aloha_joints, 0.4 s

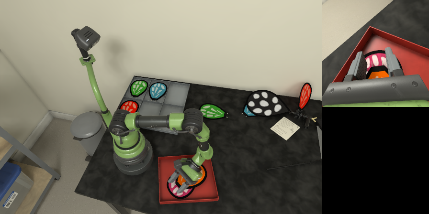R joints 40 72 98 -65 75 -29, 91 -221 40, -83 -12 -55, -15 99 0, 42. Camera -48 -457 868, 27 58 -77, 87 -50 -7
[0.698, 1.259, 1.716, -1.139, 1.301, -0.503, 0.44]

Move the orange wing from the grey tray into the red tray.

[0.603, 1.068, 1.664, -1.093, 1.565, -0.749, 1.00]
